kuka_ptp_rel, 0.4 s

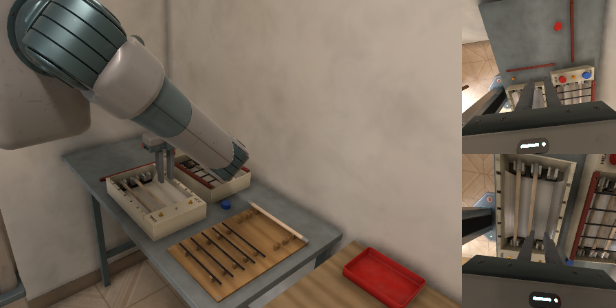R joints 47 -1 -82 92 47 -98 -3, 427 143 102, 0 0 -100, 100 0 0, 24. L joints 31 63 -38 117 -113 95 -49, 478 419 220, 0 0 -100, 100 1 0, 25. Torso joints 919. Base. Camera -103 -767 725, 60 66 -45, 76 -65 5

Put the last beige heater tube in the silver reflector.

R: PTP_REL {A1 2.47, A2 9.24, A3 2.08, A4 1.98, A5 3.38, A6 2.83, A7 -6.47}
L: PTP_REL {A1 -0.10, A2 0.14, A3 0.07, A4 0.01, A5 0.07, A6 -0.13, A7 -0.08}
